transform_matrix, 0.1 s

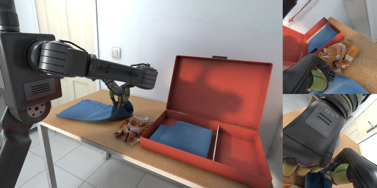R 527 -150 116, -1 0 -100, 6 100 0, 0, tips 15 39 125, 22 53 126, 3 52 126, -12 47 122, -27 49 110. L 423 -161 115, -1 0 -100, -2 100 0, 0, tips 16 -46 121, 22 -59 126, 4 -57 125, -13 -52 122, -27 -53 110. Base. Camera -297 -704 501, 84 44 -33, 48 -88 4
right matrix: -0.998 0.060 -0.007 0.527 0.060 0.998 0.003 -0.150 0.008 0.003 -1.000 0.116; gripper: 0.000; thumb: 0.015 0.039 0.125; index: 0.022 0.053 0.126; middle: 0.003 0.052 0.126; ring: -0.012 0.047 0.122; little: -0.027 0.049 0.110
left matrix: -1.000 -0.023 -0.007 0.423 -0.023 1.000 0.001 -0.161 0.007 0.001 -1.000 0.115; gripper: 0.000; thumb: 0.016 -0.046 0.121; index: 0.022 -0.059 0.126; middle: 0.004 -0.057 0.125; ring: -0.013 -0.052 0.122; little: -0.027 -0.053 0.110
base: 0.000 0.000 0.000

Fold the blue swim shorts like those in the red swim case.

right matrix: -0.998 0.059 -0.004 0.526 0.059 0.998 0.002 -0.164 0.004 0.002 -1.000 0.089; thumb: 0.019 0.072 0.109; index: 0.019 0.032 0.117; middle: 0.005 0.042 0.121; ring: -0.012 0.048 0.122; little: -0.027 0.049 0.109
left matrix: -1.000 -0.024 -0.001 0.421 -0.024 1.000 -0.003 -0.179 0.001 -0.003 -1.000 0.088; thumb: 0.018 -0.066 0.111; index: 0.020 -0.040 0.118; middle: 0.004 -0.049 0.122
